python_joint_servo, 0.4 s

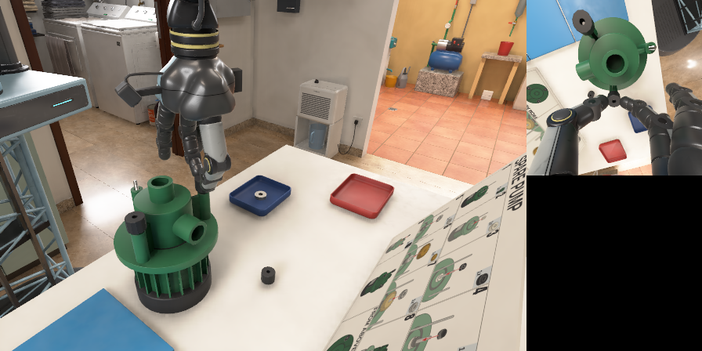R joints 51 44 67 109 -45 61 -107, 660 -27 212, -3 3 -100, -79 61 4, 18, tips 0 -22 175, 30 94 176, 0 19 178, -30 95 176. Torso joints 566. Base. Camera 896 -412 467, -29 81 -51, 94 35 3
arm.servo_j([0.895, 0.776, 1.172, 1.908, -0.791, 1.066, -1.864])
arm.gripper.move(0.018)
arm.move_thumb(0.000, -0.022, 0.175)
arm.move_index(0.030, 0.094, 0.176)
arm.move_middle(0.000, 0.019, 0.178)
arm.move_ring(-0.030, 0.095, 0.176)
torso.move(0.566)
base.move(0.000, 0.000, 0.000)

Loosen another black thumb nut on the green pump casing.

arm.servo_j([0.888, 0.778, 1.166, 1.903, -0.791, 1.074, -1.866])
arm.gripper.move(0.005)
arm.move_middle(0.000, 0.020, 0.178)
